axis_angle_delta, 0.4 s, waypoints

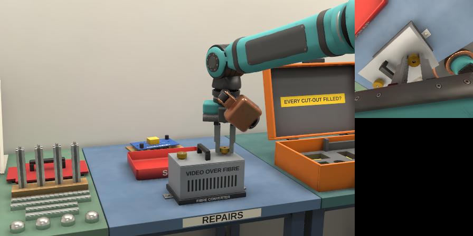R 569 56 118, 0 0 -100, -59 -81 0, 24. Camera -357 670 454, 87 -45 -23, -46 -89 0

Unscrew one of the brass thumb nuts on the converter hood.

position: 0.0 0.1 0.1; rotation: 0.00 0.00 1.00 29.9; gripper: 0.0
